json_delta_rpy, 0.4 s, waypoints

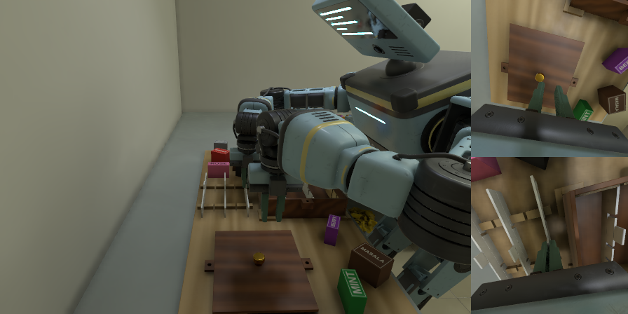R 484 -87 60, 0 1 -100, -100 0 0, 3. L 451 218 142, 0 -1 -100, -100 0 0, 21. Base. Camera 558 754 511, -4 -92 -39, -100 4 2

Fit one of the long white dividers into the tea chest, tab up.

{"right": {"position": {"x": -11.9, "y": 2.8, "z": 69.2}, "rotation": {"roll": -0.2, "pitch": -0.1, "yaw": 6.7}, "grip": 0.00}, "left": {"position": {"x": 0.0, "y": 0.0, "z": 0.1}}}
